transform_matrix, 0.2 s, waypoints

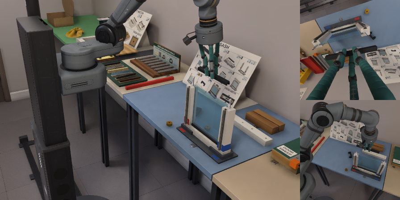R 493 -328 296, 18 -2 -98, -47 88 -10, 24. Base. Camera -292 -1225 769, 44 78 -45, 87 -49 1
matrix: -0.864 -0.468 0.184 0.493 -0.479 0.877 -0.019 -0.328 -0.153 -0.105 -0.983 0.296; gripper: 0.024
base: 0.000 0.000 0.000

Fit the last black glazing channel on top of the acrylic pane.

matrix: -0.861 -0.508 0.034 0.468 -0.508 0.861 -0.002 -0.360 -0.028 -0.019 -0.999 0.276; gripper: 0.000
